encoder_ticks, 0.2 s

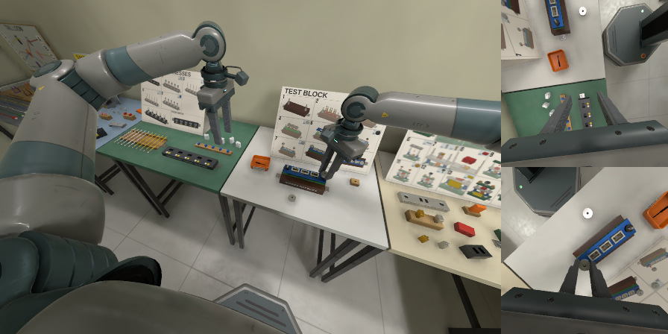R joints 99 26 -100 100 -83 83 121, 601 -88 865, 0 0 -100, 75 66 0, 25. L joints 100 51 -82 112 102 -102 -29, 545 281 978, 0 0 -100, -100 1 0, 63. Torso joints 593. Camera 131 29 1319, 64 24 -73, 35 -94 0
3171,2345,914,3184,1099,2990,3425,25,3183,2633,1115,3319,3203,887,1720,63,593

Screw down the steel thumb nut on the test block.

3181,2344,902,3185,1107,2981,3482,13,3184,2632,1115,3318,3204,886,1720,63,593
